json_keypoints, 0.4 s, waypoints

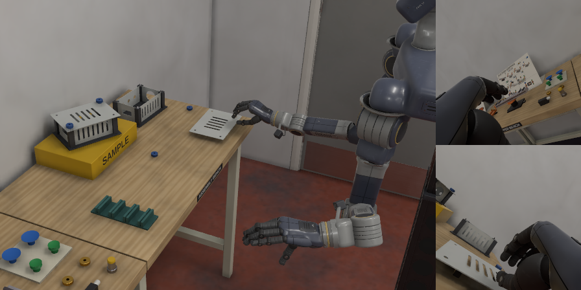R 632 -276 926, 82 0 -58, 58 0 82, 14, tips 15 32 125, 21 61 126, 4 61 125, -12 62 122, -28 64 109. L 261 519 1077, 61 21 -77, -72 -26 -64, 96, tips 15 12 123, 21 -106 124, 4 -106 125, -13 -107 122, -28 -104 102. Base. Camera 1 1518 2009, 31 -79 -54, -92 -39 4
{"right": {"points": [533.4, -276.8, 995.0, 621.7, -276.2, 911.9, 641.5, -276.3, 940.0], "thumb": [14.7, 32.0, 124.6], "index": [20.9, 61.2, 125.6], "middle": [4.0, 61.4, 125.4], "ring": [-12.2, 62.0, 121.6], "little": [-28.0, 64.2, 108.9]}, "left": {"points": [188.2, 493.0, 1168.8, 219.1, 503.8, 1039.6, 302.8, 533.8, 1114.1], "thumb": [15.0, 12.0, 123.1], "index": [21.1, -105.6, 124.2], "middle": [4.0, -106.2, 125.3], "ring": [-12.6, -106.9, 121.5], "little": [-28.1, -104.4, 102.2]}, "base": [0.0, 0.0, 0.000]}

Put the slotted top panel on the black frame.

{"right": {"points": [536.0, -277.5, 960.9, 624.4, -277.3, 877.9, 644.1, -277.4, 906.0], "thumb": [14.7, 31.3, 124.5], "index": [20.9, 61.6, 125.6], "middle": [4.0, 61.5, 125.4], "ring": [-12.2, 62.2, 121.6], "little": [-28.0, 64.0, 108.9]}, "left": {"points": [188.2, 494.8, 1169.2, 219.0, 503.4, 1039.8, 302.9, 534.1, 1113.9]}, "base": [0.4, 0.0, 0.000]}
